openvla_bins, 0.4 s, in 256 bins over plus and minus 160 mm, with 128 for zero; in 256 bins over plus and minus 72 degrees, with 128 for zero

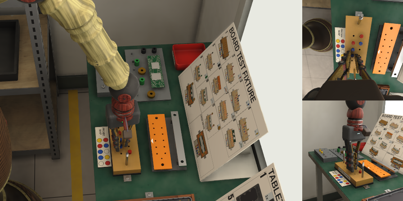R -93 128 1555, -8 60 80, 97 -14 20, 14. Camera 1386, 7 -60 -80

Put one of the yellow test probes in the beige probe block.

126 82 100 128 129 129 42
